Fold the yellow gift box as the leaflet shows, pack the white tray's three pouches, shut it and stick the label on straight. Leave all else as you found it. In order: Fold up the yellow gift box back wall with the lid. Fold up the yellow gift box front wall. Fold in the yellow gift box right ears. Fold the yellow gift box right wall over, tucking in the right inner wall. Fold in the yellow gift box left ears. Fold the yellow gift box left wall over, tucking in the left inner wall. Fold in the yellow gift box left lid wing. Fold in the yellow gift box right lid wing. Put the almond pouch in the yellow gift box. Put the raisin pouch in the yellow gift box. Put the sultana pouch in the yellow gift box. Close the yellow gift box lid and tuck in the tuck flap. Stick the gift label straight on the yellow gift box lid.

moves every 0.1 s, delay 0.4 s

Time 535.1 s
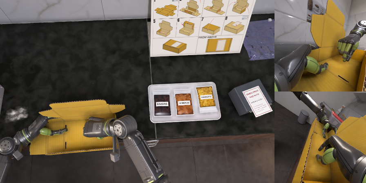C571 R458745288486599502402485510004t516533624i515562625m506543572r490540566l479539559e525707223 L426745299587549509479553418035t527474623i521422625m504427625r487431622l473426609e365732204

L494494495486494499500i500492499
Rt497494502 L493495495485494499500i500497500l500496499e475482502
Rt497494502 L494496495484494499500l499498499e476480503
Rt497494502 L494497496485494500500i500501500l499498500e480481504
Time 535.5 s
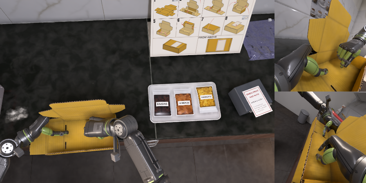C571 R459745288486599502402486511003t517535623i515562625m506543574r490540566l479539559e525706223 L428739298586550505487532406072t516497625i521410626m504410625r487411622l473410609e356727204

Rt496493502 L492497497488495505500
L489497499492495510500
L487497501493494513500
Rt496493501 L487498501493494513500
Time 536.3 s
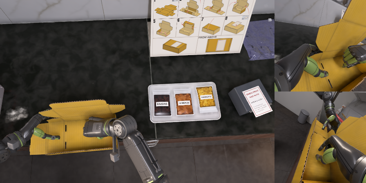C571 R458745288486599502402486511005t516533624i515562625m506543574r490540566l479539559e524706223 L420738295576565503503501400075t515498625i521409625m504409625r487408621l472407608e341713207

Rt495492502 L495503487499499514500
L505501477499500514500
L516499474499500514500
L525499477499500513500
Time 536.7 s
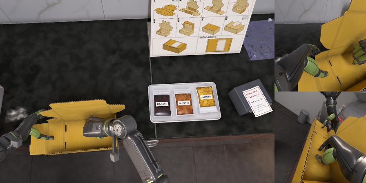C571 R458745288486599502402486511005t516532624i515562625m506543574r490540566l479539559e524706223 L413741295560580504507500400075t515498625i521409625m504409625r487408621l472407608e340710208

L532499486499501513500
L536498495498501513500i501502500
Rt495492501 L536498504498501511500
L530499507499501508500t500501500e530499525
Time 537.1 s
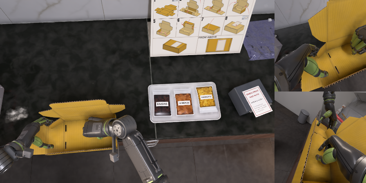C571 R458744288486599502402486511006t515532625i515562625m506543574r490540566l479539559e524706224 L417741285542591504508501400075t515498625i520407625m504409625r487408621l472407608e342711209

L502499501500501505500t500496500i501502500m500501500
L472500493t500500499i501499500m500499500
L457500487501500500500i500498500
L457500484502500499500m500499500
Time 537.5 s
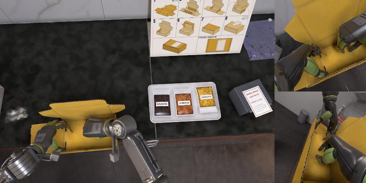C571 R458745288486599502402486511005t515532624i515562625m506543574r490540566l479539559e524706224 L431741285526596502507500400074t515499625i521410625m504409625r487408621l472407608e355713220

Rt494491502 L460501479502500500500
L470502479
Rt494491501 L499501489
Rt495491501 L527500504500500500500
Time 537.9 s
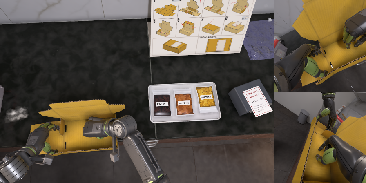C571 R458745288486599502402486511006t515532624i515562625m506543574r490540566l479539559e524706223 L413741279526597505507503400073t515497624i521409625m504408625r487408621l472407608e342710211

L529499520
L517497530e521502523
L515498526
L521498518t501500501i500498500m500498500r500498500l500498499
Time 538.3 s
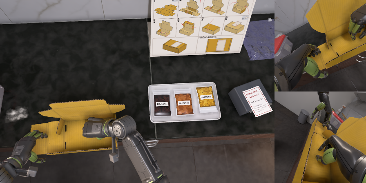C571 R458745288486599502402486511007t514531624i515562625m506543574r490540566l479539559e524706223 L415741276526596505507504400075t515498624i521408625m504408625r487408621l472407608e339709208

L529499510
R502514499 L533500505t503502501i500497500m500497500r500497500l500497499
L532500502i501497500l500499500
Rt495492502 L528500501t505503500i502497500r500498500l500499500
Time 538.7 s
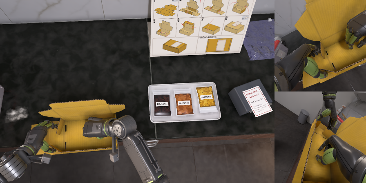C571 R458745288486599502402486511007t515531624i515562625m506543574r490540566l479539559e524706223 L422740286525597505507503400077t513500624i521408625m504407625r487407621l472406607e348711216

L526499502i501497500
Rt495492502 L523500502t504503500i500499500m501497500
L514500501m501497500
L502500501500501500500i500501500
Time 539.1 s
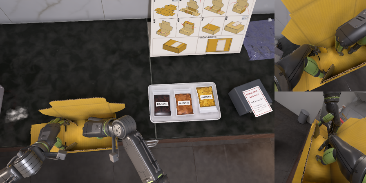C571 R458745288486599502402486511007t515531624i515562625m506543574r490540566l479539559e524706223 L434740287525597505507503400079t515500625i521405625m503407625r487405621l472404607e358714222

L481500499t501503499m502497499e481495494
L461499498t499500500i500502501m501499500e465491486
L451499498t498494501i500504501m500502500
L454499498t498492501i500505501
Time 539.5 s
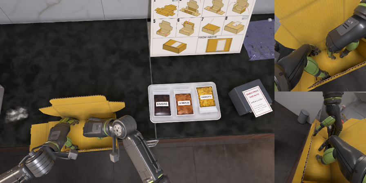C571 R458744288486599502402486511006t515532624i515562625m506543574r490540566l479539559e524706223 L439740287526597505507504400080t517501625i521404625m503407626r487405621l472404607e363715224

L471499498t499491501
Li500503500m500501500
Rt496492501 L500500501t500507499i500496499m500498500
hold
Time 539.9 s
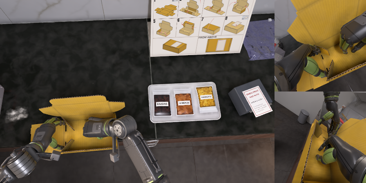C571 R458744288486599502402486511006t515532625i515562625m506543574r490540566l479539559e524706223 L419740285525597505507504400073t516496626i521409626m504407625r487405621l472404607e348711217

hold
hold
L500501501
L499501502
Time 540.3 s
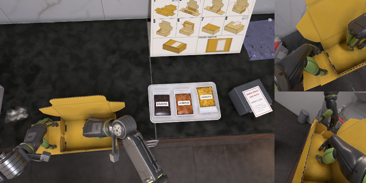C571 R458745288486599502402486511006t515532624i515562625m506543574r490540566l479539559e524706223 L418739285526597505507504400078t515500625i521406626m504406625r487405621l472404607e346710215

L500501502
hold
hold
L498500499501500500500
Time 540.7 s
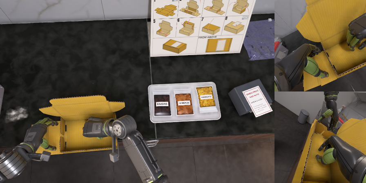C571 R458745288486599502402486511006t515532624i515562625m506543574r490540566l479539559e524706223 L418740286526597505507504400081t515501625i521406626m504406625r487405621l472404607e346710215

L490499492507502502500
L482498484514504504500
L478497479517506505500
L478497478516506505500
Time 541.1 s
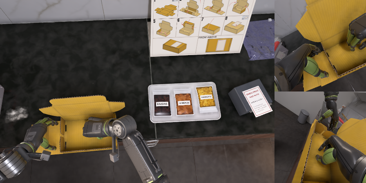C571 R458745288486599502402486511006t515532624i515562625m506543574r490540566l479539559e524706223 L417740285525597507506506400081t515501625i521406625m504406625r487405621l472404607e346710215

L478497479516505505500
L480498481515505505500
L488499488510504503500
Rt496493501
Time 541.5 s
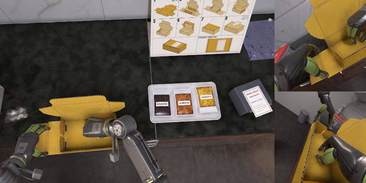C571 R458745288486599502402486511006t515531624i515562625m506543574r490540566l479539559e524706223 L408738278520594526498527404081t515501625i521406625m504406625r487405621l472404607e334708202

hold
hold
hold
Rt496493502
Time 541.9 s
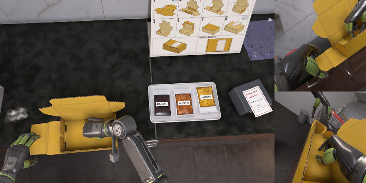C571 R458745288486599502402486511006t515531624i515562625m506543574r490540566l479539559e524706223 L403737273518590540491541409081t515501625i521406625m504406625r487405621l472404607e327704192

Li500499500
Lt499503500i498496500m500513497r500508500l500501500
Lt500507499i496493499m500536483r501533492l502520504
Lt500509499i495491499m501547460r502552469l506547492
Lt500508498i496493498m502534455r502544451l507553466
Lm501515472r502520457l504534449
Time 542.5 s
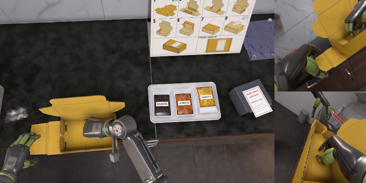C571 R458745288486599502402486511006t515532624i515562625m506543574r490540566l479539559e524706223 L403738273518590539491541409081t515502625i521404626m504408625r487406621l472405607e327704192

Lr501504475l501508463
Lm500501495l499497485
Lr500501497l500499497
Lr500500498l500500498
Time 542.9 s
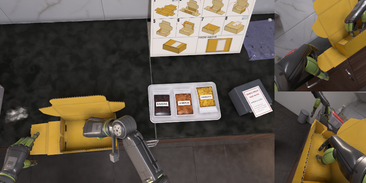C571 R458745288486599502402486511006t515532624i515562625m506543574r490540566l479539559e524706223 L403738273518590539491541409071t515511623i516395624m506455583r489459582l479461588e327704192

Lr500500499
L500501499502500500500t500485502i499516502l500500498
L498504493507501500500t500482502i499519502e496499489
Rt496493502 L497506488512501500500i500516501e494501481
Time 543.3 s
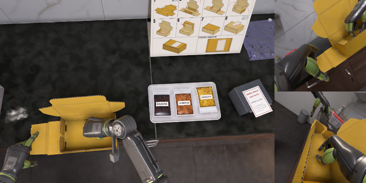C571 R458745288486599502402486511006t515532624i515562625m506543574r490540566l479539559e524706223 L403738273518590539491541409072t515512623i515394623m506456575r490460567l479461562e327704192

Re501503498 L497507486514501499500t500489500i500512500
L497507487514501499500t500489500i500505500
L497508488513501500500t500494500i500505500
L497508488513501500500t500496500i500504500
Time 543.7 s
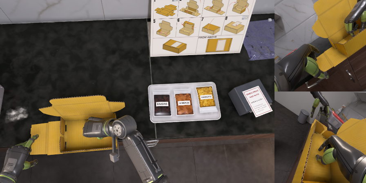C571 R458745288486599502402486511006t515532624i515562625m506543574r490540566l479539559e524706223 L402739270518586548491550414047t515496625i515412625m506456575r490460566l478461560e325704188

Rt497493501 L497508487514502500500t500498500
L497508488514502500500
L497508488514501499500t500500499i500503500
Rt497493501 L497507488514501499500t501493499i501509499m500500498r500500498l501499498
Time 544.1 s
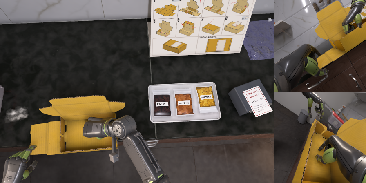C571 R458744288486599502402486511006t515532625i515562625m506543574r490540566l479539559e525706224 L401741265520574564490567426035t515488625i515419625m506456575r490460566l478461560e325707177

L498507488514501500500t500499500i500502500m500500499r500500499l501500499
Rt498493501 L498510491514501500500i500498500r500500501
L499516497513502499500m500500501r500500501l500500501
Rt498493501 L500521502513502498500
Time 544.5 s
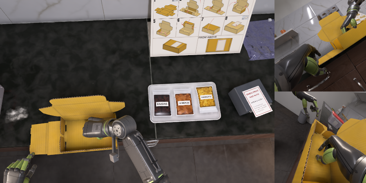C571 R458744288486599502402486510006t515532625i515562625m506543574r490540566l479539559e525706224 L399744260522561576489579440032t515486624i515422625m506456575r490460566l478461560e327711168

L501523504513502497500
L501523504512502497500
L501522504512502497500
L502521512511501497500
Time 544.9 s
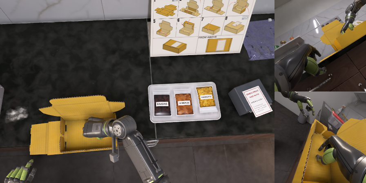C571 R458745288486599502402486510006t515532624i515562625m506543574r490540566l479539559e525706224 L398748257524544587489590458030t515485625i515422625m506456574r490460566l479461560e331717166

Rt498494501 L505519530507501498500
L507506537501500500500
Rt499494502 L505480522495499502500
L504458505491501503500
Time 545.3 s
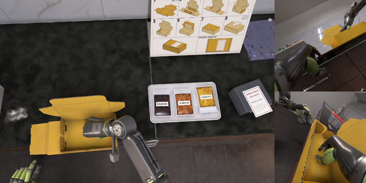C571 R458745288486599502402486510006t515531624i515562625m506543574r490540566l479539559e525706224 L398758259529525593493597476031t515485625i515422625m506456574r490460566l479461560e340726170

L508448501488505504500
L515449506487509505500
L522457512487513506500
L529467518488514506500
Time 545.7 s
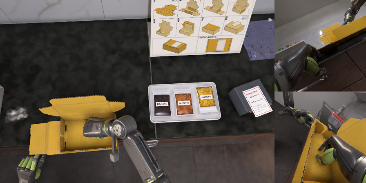C571 R458745288486599502402486511005t516532624i515562625m506543574r490540566l479539559e525706224 L401753269529527592492596474030t515485625i515423625m506456574r490460566l479461560e339725174

L538477522489513506500
L540486522491513505500i500498501
L531491517493512504500
L519495512494509504500
